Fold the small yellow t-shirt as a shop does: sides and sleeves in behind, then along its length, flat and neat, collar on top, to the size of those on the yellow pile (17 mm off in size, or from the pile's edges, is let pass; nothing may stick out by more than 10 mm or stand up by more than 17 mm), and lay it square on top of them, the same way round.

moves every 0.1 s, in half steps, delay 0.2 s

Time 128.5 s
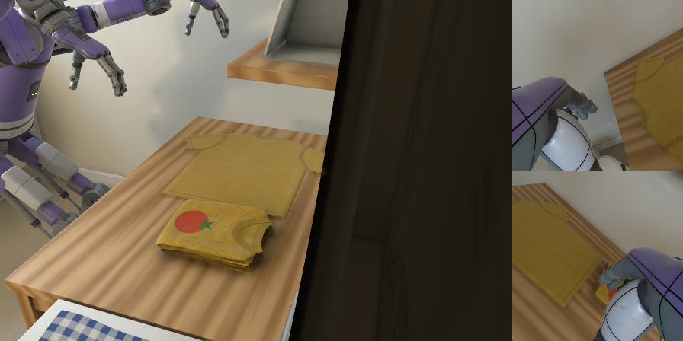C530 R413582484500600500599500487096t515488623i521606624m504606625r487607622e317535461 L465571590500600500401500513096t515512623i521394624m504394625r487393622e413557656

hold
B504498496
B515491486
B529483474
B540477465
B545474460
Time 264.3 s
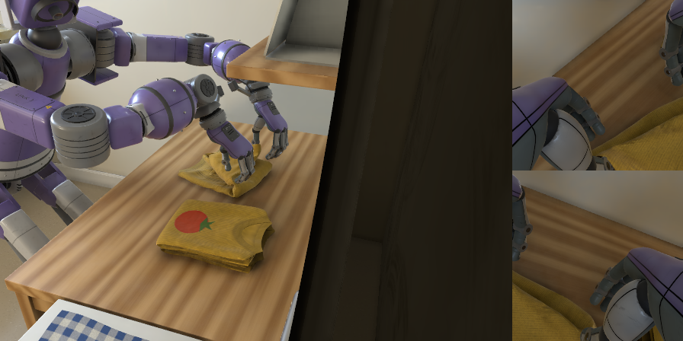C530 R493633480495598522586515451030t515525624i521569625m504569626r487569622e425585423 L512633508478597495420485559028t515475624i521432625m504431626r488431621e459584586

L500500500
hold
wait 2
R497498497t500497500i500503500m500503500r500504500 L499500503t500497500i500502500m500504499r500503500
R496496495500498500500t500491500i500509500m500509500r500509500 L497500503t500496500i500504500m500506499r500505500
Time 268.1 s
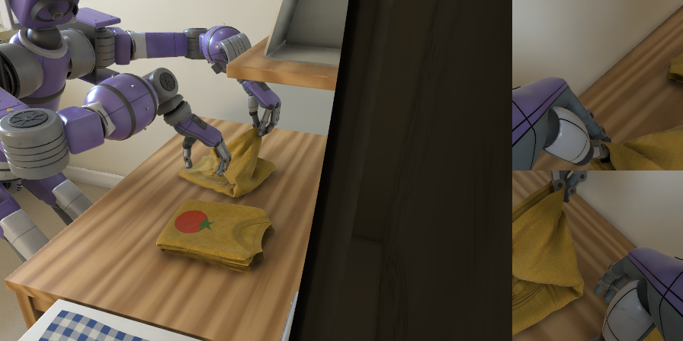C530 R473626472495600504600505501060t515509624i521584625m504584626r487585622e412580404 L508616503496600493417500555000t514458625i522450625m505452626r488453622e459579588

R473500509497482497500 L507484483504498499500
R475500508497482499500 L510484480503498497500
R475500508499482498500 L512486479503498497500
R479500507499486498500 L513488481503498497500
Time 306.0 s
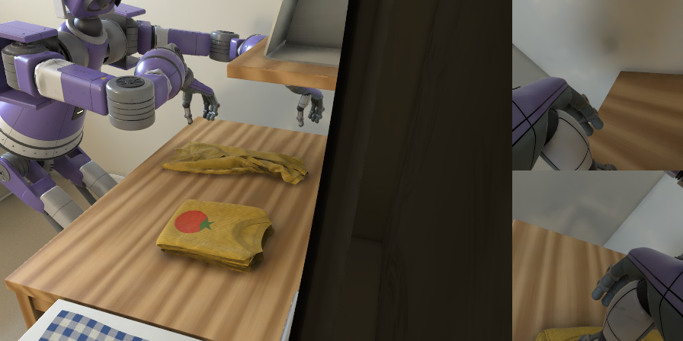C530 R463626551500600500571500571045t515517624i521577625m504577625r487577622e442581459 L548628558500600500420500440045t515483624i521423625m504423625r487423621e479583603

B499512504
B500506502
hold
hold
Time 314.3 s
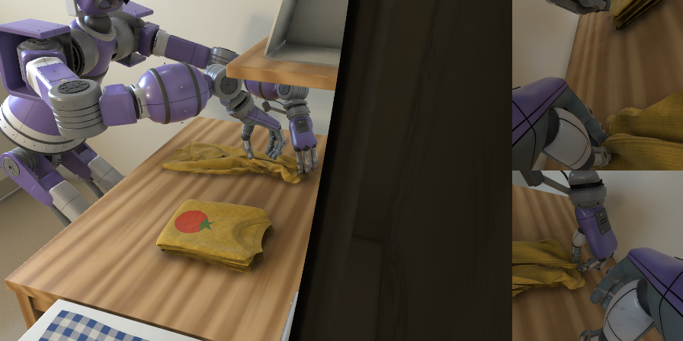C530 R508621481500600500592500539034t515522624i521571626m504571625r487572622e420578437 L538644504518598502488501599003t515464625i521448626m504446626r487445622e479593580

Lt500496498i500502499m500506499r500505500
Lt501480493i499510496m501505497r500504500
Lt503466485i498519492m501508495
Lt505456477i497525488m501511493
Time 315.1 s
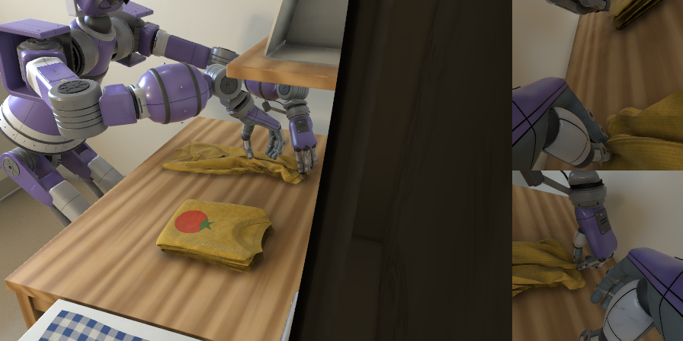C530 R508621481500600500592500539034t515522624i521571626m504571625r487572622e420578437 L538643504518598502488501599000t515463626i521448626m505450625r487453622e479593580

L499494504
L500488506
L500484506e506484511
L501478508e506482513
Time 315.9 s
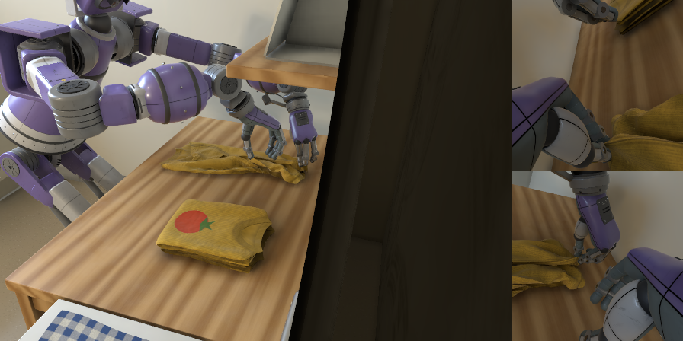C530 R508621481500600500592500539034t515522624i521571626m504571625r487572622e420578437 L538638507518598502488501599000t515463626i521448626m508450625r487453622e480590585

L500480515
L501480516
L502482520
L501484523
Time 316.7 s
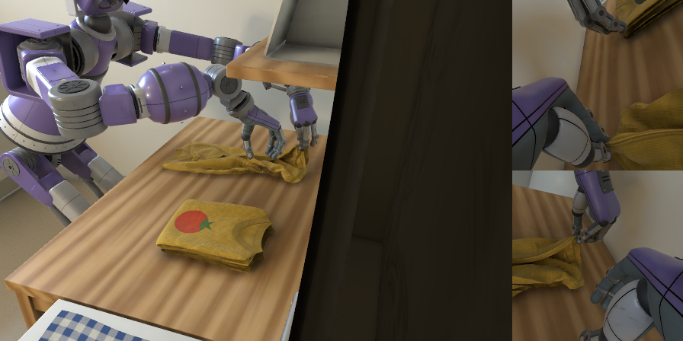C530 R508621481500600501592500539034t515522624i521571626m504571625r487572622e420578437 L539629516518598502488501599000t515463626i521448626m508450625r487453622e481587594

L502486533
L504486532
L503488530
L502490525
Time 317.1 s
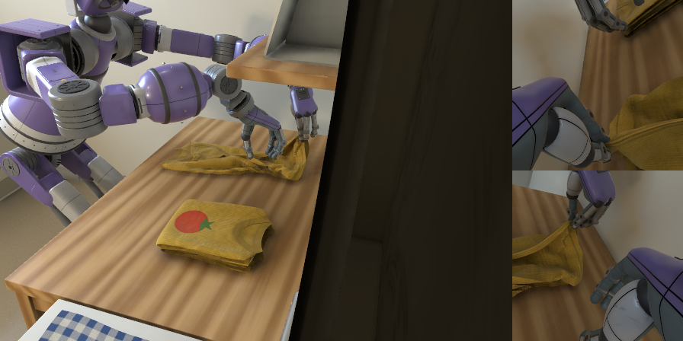C530 R508621481500600501592500539034t515522624i521571626m504571625r487572622e420578437 L539626523518598502488501599000t515463626i521448626m508450625r487453622e481586600

L501492523503500501500
L501492516
L501496508
L501498504
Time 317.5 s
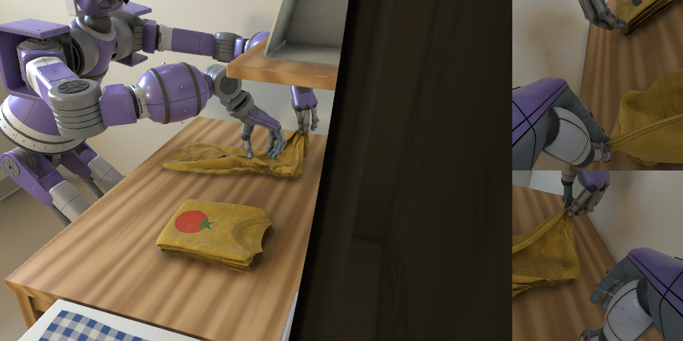C530 R508621481500600501592500539034t515522624i521571626m504571625r487572622e420578437 L540624528518598502488500599000t515463626i521448626m508450625r487453622e481585604

hold
hold
hold
hold
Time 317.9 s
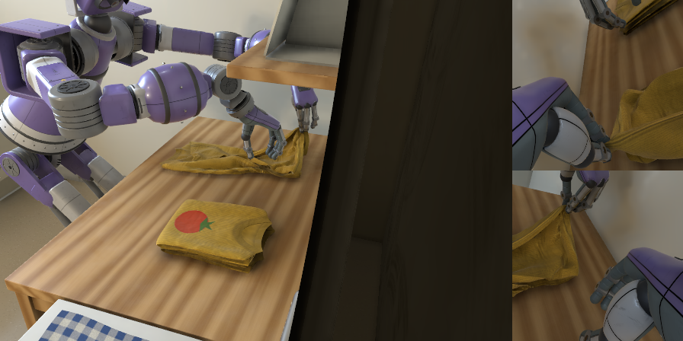C530 R508621481500600500592500539034t515522624i521571626m504571625r487572622e420578437 L540623529517598503488500599000t515463626i521448626m508450625r487453622e481585604

hold
R503502501499496498500t500502500i500497500m500497500r500497500
R503504503499494498500t500503500m500499500
R506510504499488498500t500510498i500493498m500497499r500497500
R508514506499482496500t500501500i500499500m500499500
R511518509498480494500t500500501i500501500
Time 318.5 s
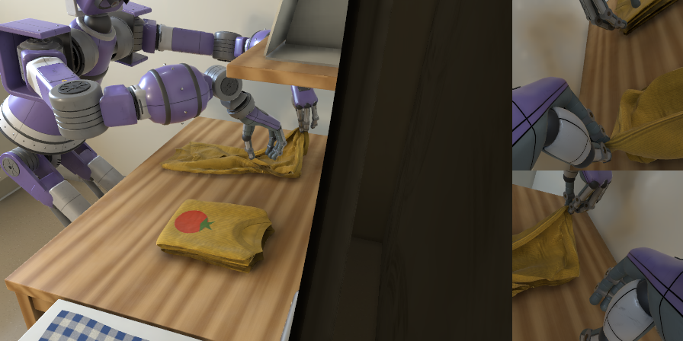C530 R509622482501600500590499543028t515525624i521567625m504569625r487570622e421579438 L540623529518598503488500599000t515463626i521448626m508450625r487453622e481585604

R514520510498476492500t500497501
R514524512498472492500
R516524512499470492500
R517526513499470492500
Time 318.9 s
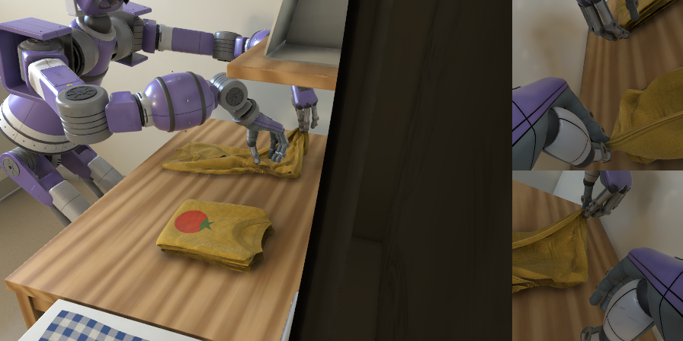C530 R512626484506600499581496559028t515526624i521568625m504569625r487569622e423583440 L540623529518598503488500599000t515463626i521448626m508450625r487453622e481585604

R518528515499468492500
R518528515499468492500
R515530514499470492500
R515528514502474493500
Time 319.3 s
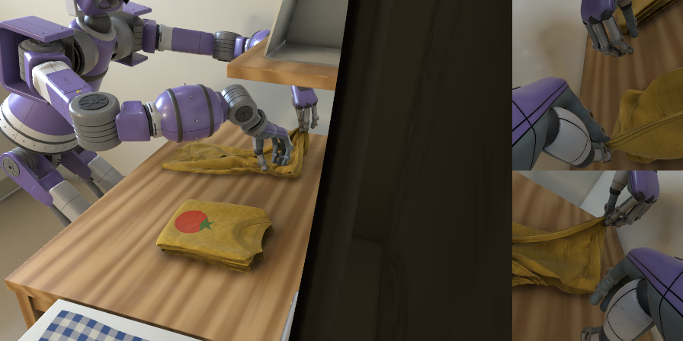C530 R516632487512599501564491576028t515525624i521568625m504569625r487569622e427588444 L540623529518598503488499599000t515463626i521448626m508450625r487453622e481585604

R513526515501476496500
R513524515501480496500
R511522513499484498500
R507522515499488498500
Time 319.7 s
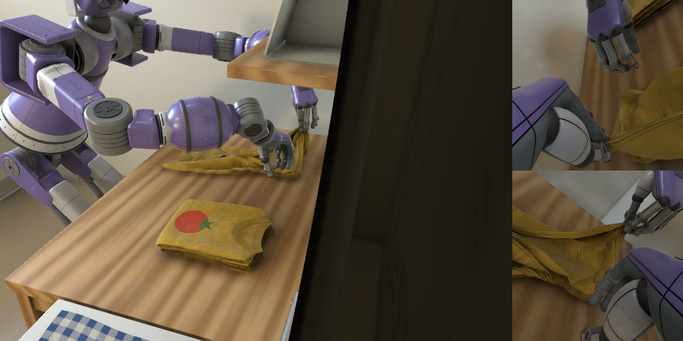C530 R519638491516599505549488587028t515525624i521568625m504569625r487569622e431593449 L540623529518598503488499599000t515463626i521448626m508450625r487453622e481585604

R507522515499490498500
R506518513500492500500
R506514513
R505508515
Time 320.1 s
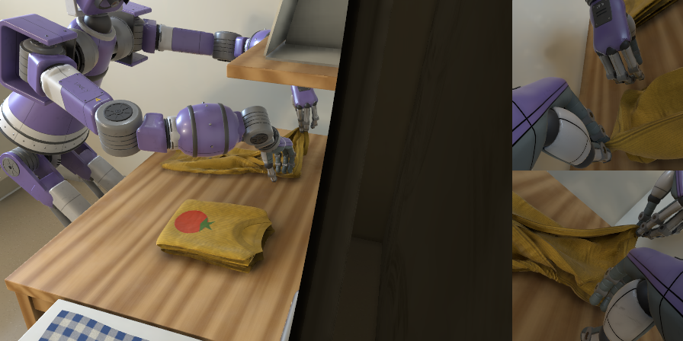C530 R521642494516599506541488590028t515525624i521568625m504569625r487569622e434595454 L540623529518598503488499599000t515463626i521448626m508450625r487453622e481585604

R506504519e509496508
R507502521e509494510
R506502519e509498510
R505502515
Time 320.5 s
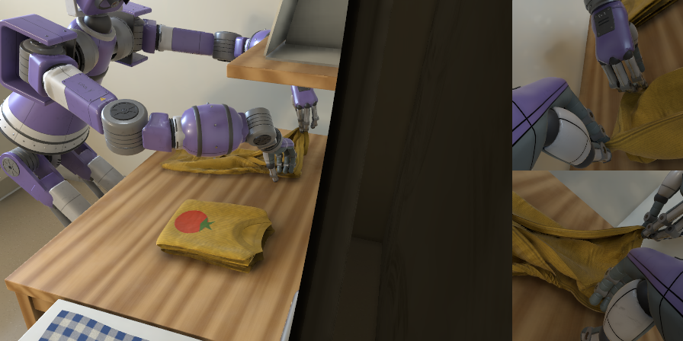C530 R522643498516599506541488590028t515525624i521568625m504569625r487569622e436595456 L540623529517598503488499599000t515463626i521448626m508450625r487453622e481585604

R504504511
R502504508
R501508502
R500510500
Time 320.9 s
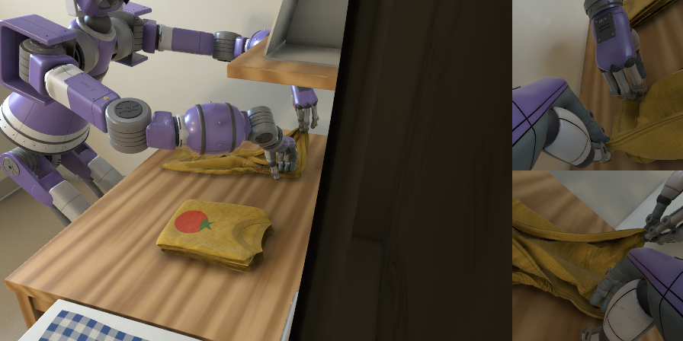C530 R523644500516599506541488590028t515525624i521568625m504569625r487569622e437595458 L540623529517598503488500599000t515463626i521448626m508450625r487453622e481585604

R500510500
R500508500
R500506500
hold
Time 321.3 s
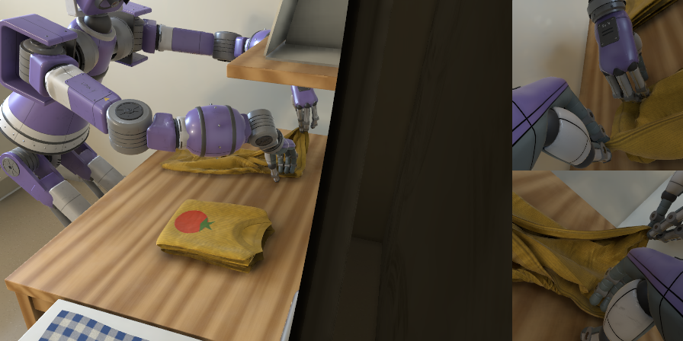C530 R523646500516599506541488590028t515525624i521568625m504568625r487569622e437596458 L540623529518598503488500599000t515463626i521448626m508450625r487453622e481585604

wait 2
R501502502t500504500i500496500m500496500r500495500
R501502504498498501500t500505500i500495500m500495500r500494500
R501502504t500505500i500495500m500495500r500494500
R502500506496500501500t500504500i500495500m500495500r500494500
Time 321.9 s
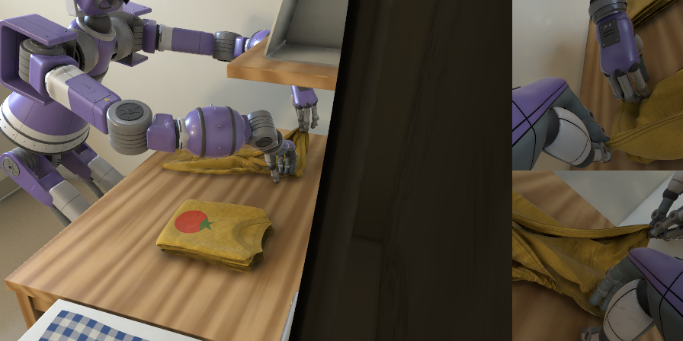C530 R523647501516599506541488590025t515527624i521567626m504567625r487567622e437596459 L540623529518598503488500599000t515463626i521448626m508450625r487453622e481585604

R504500505t500504500i500495500m500495500r500494500
R504502507496500501500t500504500i500494500m500495500r500494500
R504502505495500504500t500504500i500494500m500495500r500494500
R502502506t500504500i500494500m500495500r500494500
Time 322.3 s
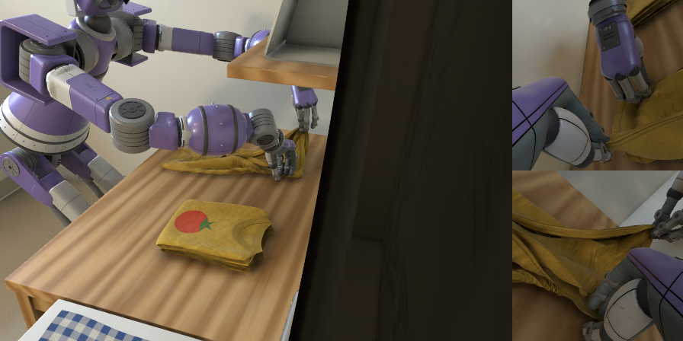C530 R523647502515599504541491591013t515532624i521560626m504560625r487559622e438596460 L540623529518598503488500599000t515463626i521448626m508450625r487453622e481585604

R502502506498500501500t500504500i500494500m500495500r500494500
R501502504498500501500t500505500i500494500m500495500r500494500
Rt500505500i500493499m500495500r500494499
Rt500505500i500493498m500494500
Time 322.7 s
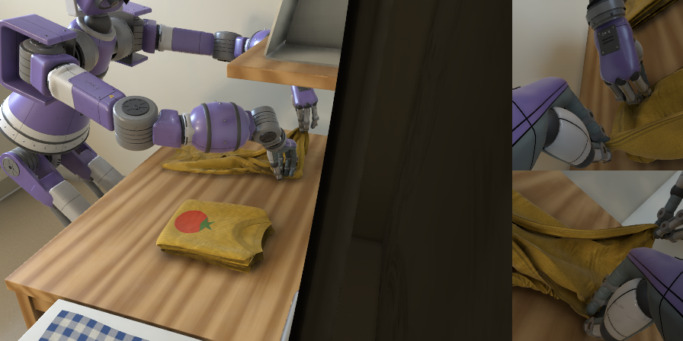C530 R524647503514599501541493591003t515537624i521554626m504554626r487552622e439595462 L540623529518598503488500599000t515463626i521448626m508450625r487453622e481585604

Rt500506500m500494500
Rt500508499
Rt500510497i499494498m500498499
Rt502525490i498485494m501494496
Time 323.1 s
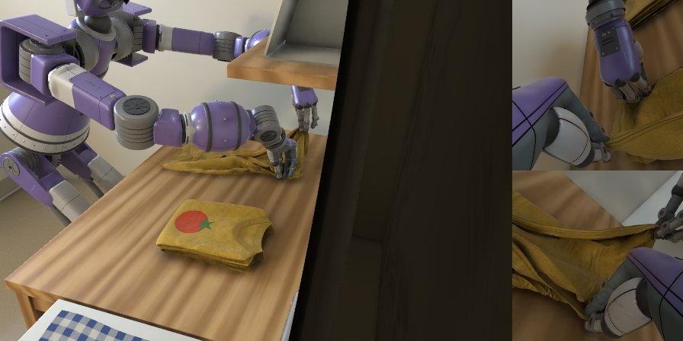C530 R524647503513599501541494591000t515539626i522551626m504548626r487547621e439595462 L540623529518598503488500599000t515463626i521448626m508450625r487453622e481585604

Rt505537481i496477489m501490494
Rt505537479i495477488m501489493
Ri494482490
Rt506531481i496481490
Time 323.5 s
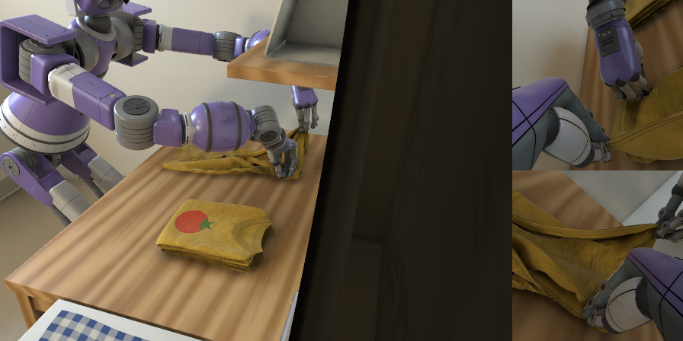C530 R524647503513599501541494591000t514547623i524546624m504548626r487547621e439595462 L540623529518598503488500599000t515463626i521448626m508450625r487453622e481585604

hold
R499498498i497481489
R499498496
R498496492500502500500
R496494489
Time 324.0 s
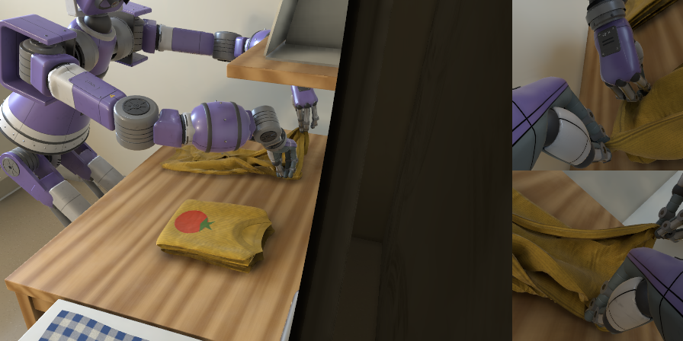C530 R524647502513599501541494591000t512549622i521545624m503549626r487547621e439595461 L540623529518598503488500599000t515463626i521448626m508450625r487453622e481585604

R495492485500502500500
R494490481500504500500
R491490480
R491490480500504500500
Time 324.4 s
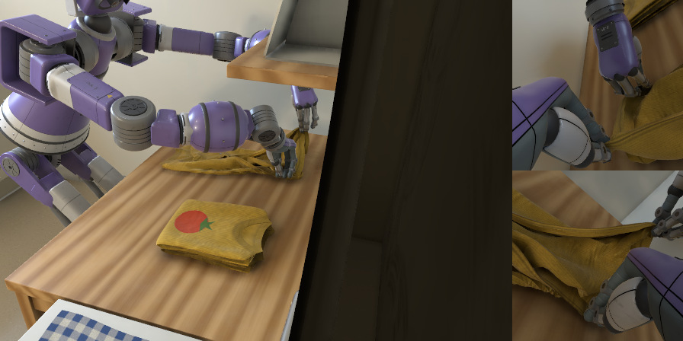C530 R523646500513599500543494590000t513549622i521545624m503549626r487547621e438594458 L540623529518598503488500599000t515463626i521448626m508450625r487453622e481585604

R493490479
R494490481500504500500
R494492481500504500500t503498501i500503501m501501499r500504500
R492492482500504500500t502497501
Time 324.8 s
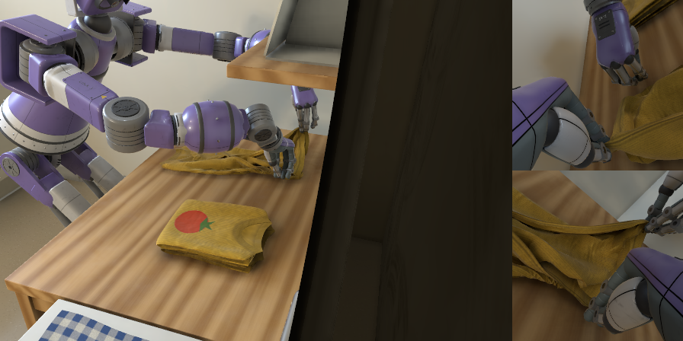C530 R521644495513599500545494589000t513549622i521545624m503549626r487547621e435593455 L540623529517598503488500599000t515463626i521448626m508450625r487453622e481585604

R489492478500506500500t502499500i500502501e487490479
R488492476500506500500t502505497i500497499m500497499
R488492475500506500500t501502498i501498499m500498499
R486492475500508500500t501497500i501501500m500499500
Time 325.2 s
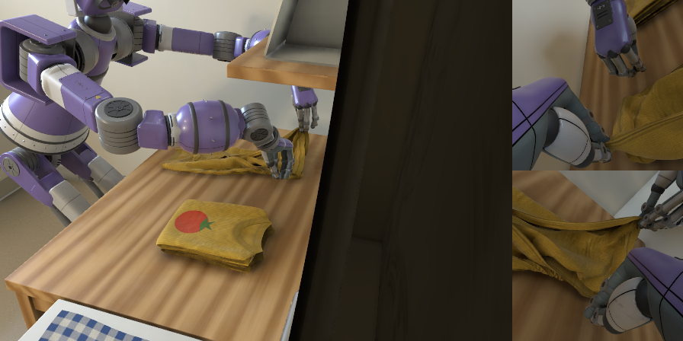C530 R519642491513599499549494587000t513548622i522549625m504551626r487551621e432592450 L540623529517598503488500599000t515463626i521448626m508450625r487453622e481585604

R486492475500508500500t500497500i501502501
R486492477500508500500t500498500
R487492479500506500500m499500500
R487494479500506500500
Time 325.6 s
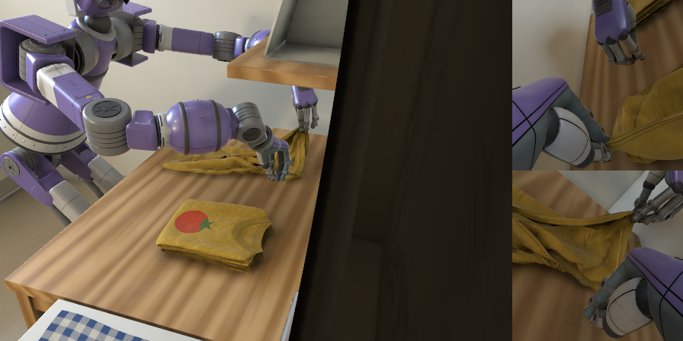C530 R516640485514599499553494584000t513547622i523549625m503551626r487551621e428591446 L540623529517598503488500599000t515463626i521448626m508450625r487453622e481585604

R488494483500506500500i501502501
R491496486501506502500t500498500
R494496489m500501501
R496498493500502500500
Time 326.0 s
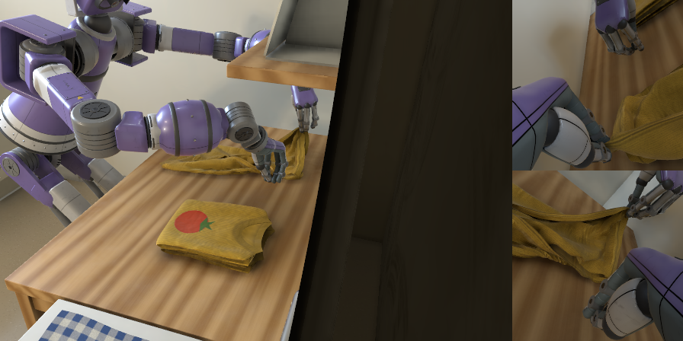C530 R514639481514599498557494582000t513547621i523549625m502551625r487551621e424591443 L540623529517598503488500599000t515463626i521448626m508450625r487453622e481585604

hold
Rt500499500
R500500500
hold
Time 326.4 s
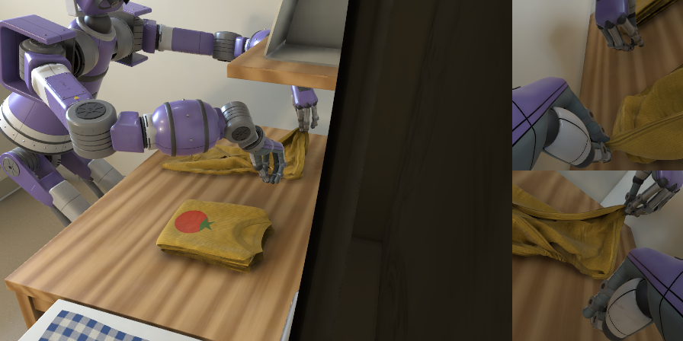C530 R513638480513599498558494581000t512546621i524548625m502552626r487551621e423591442 L540623529518598503488500599000t515463626i521448626m508450625r487453622e481585604

Ri501502500m500499499
Rt500494501i501506502m500503500r500504501 L501500502
R503500501t500485502i502514503m500511501r500512501 L499502504
R505500503t500478502i501522503m500515501r500516501 L499502509
R506498504498498501500t500482501i500519501m500514500r501511499 L500504513
R506498506t501489501i500512500m501510499r500509499 L501504516
R509498508499498503500t501496501i499508499m501505499 L500504519e497498518
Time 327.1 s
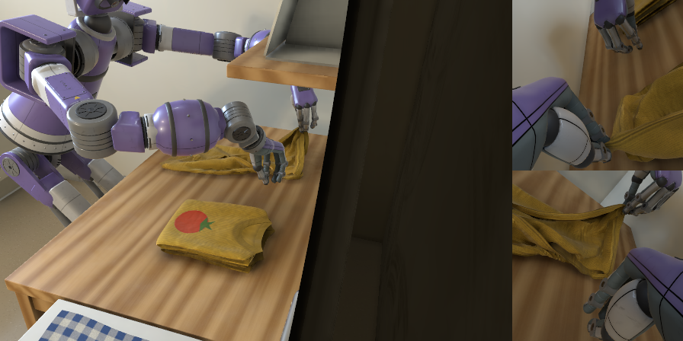C530 R513638480513599498558494581018t512529623i524561628m502563627r487563622e424590443 L540623530518598503488500599000t515463626i521448626m508450625r487453622e480586605

R509498508499498503500t502499501i498503498m501502499 L501504523e495498523
R509498508498498501500t501501500i498500498 L502506525e496500520
R511498507498498501500t501501500 L500506525
R511498509498498501500t501501500i499499499 L500506525
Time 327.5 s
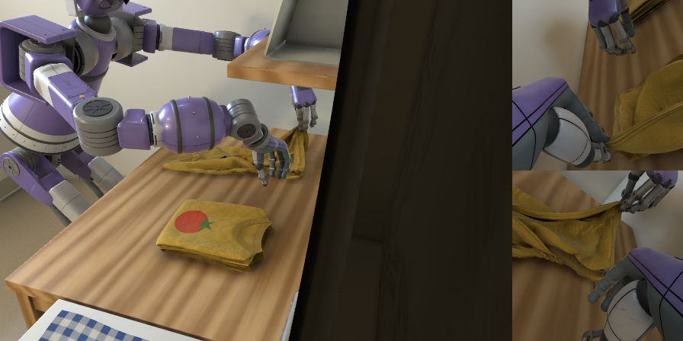C530 R515638482512599497557496582033t513522624i523571627m503570626r487570621e427590445 L540624535518598502488500599000t515463626i521448626m508450625r487453622e480586610

R512498511496498501500 L500506525
R511498507496498501500t501501501i499500500m501499500 L502506525
R509498508 L501504523
R509500508499498503500 L500504521
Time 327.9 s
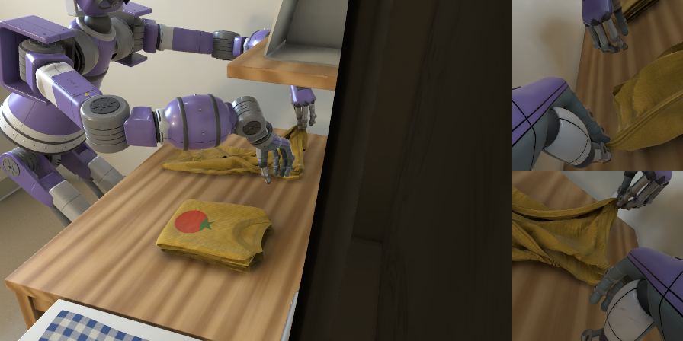C530 R518637484511599495556498583031t514524624i522569625m503570625r487570621e430589448 L540626540518598503488500599000t515463626i521448626m508450625r487453622e478587614

R508498506 L500504519
R506498506 L500504515
R505498503 L499502511
L500502506
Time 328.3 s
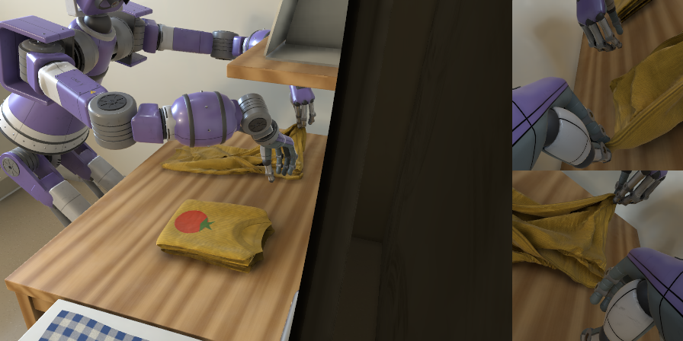C530 R519637485510599494555500584030t515524625i521570626m504569625r487570621e432589450 L540627545518598503488500599000t515463626i521448626m508450625r487453622e477587617

R501500502498498501500
L501500502
R500500500500500500500
hold
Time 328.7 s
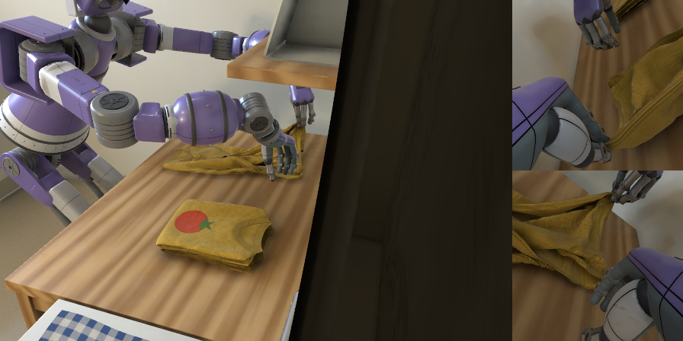C530 R520637486510599493554500584030t515524625i521570626m504569625r487570621e433588451 L540627546518598503488500599000t515463626i521448626m508450625r487453622e477587617

hold
hold
hold
hold
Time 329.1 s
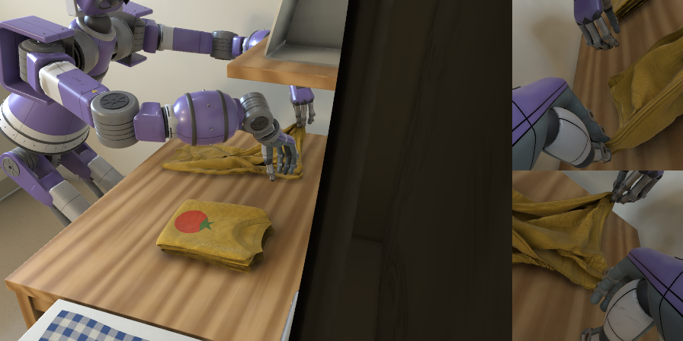C530 R520637485510599494554500584030t515524625i521570626m504569625r487570621e433588450 L540627546518598503488500599000t515463626i521448626m508450625r487453622e477587617

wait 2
R504502505t501503500i500498500m500499500r500497500
R507502508498498501500t501510498i500494499m500497499
R511504515494496502500t500503499i500498499m500499499e519490519
R515506520493494504500t501509498i500494499m500497499e524488528
R519508527493494504500t500497501i500500501m500499501
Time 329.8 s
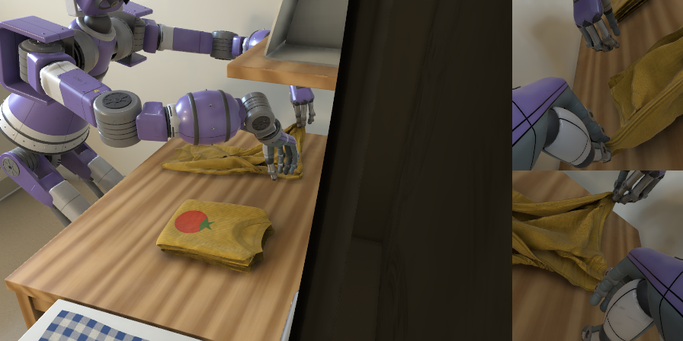C530 R521637487509599492553502585021t515531624i521565625m504567625r487567621e435588453 L540627546518598503488500599000t515463626i521448626m508450625r487453622e477587617

R520510529493494504500t500502500i500499500m500500501
R522510529491494505500t499495501i500502500m500500501
R519512527491494505500i500501500
R517512526491494505500
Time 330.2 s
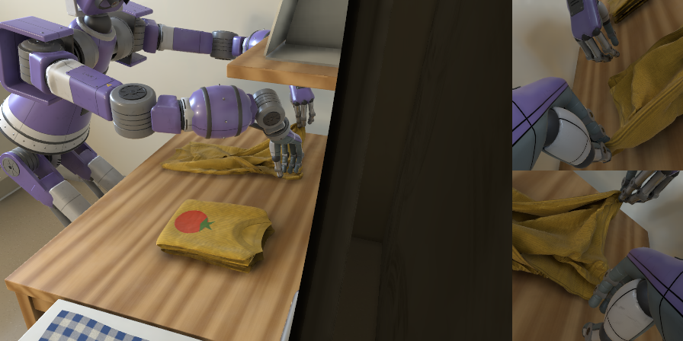C530 R525639493506599487549509587020t515531624i521565625m504566625r487567621e442587462 L540627546518598503488499599000t515463626i521448626m508450625r487453622e477587617

R513512521491494505500
R509514516490494503500
R506514511490496503500
R505514509491498505500
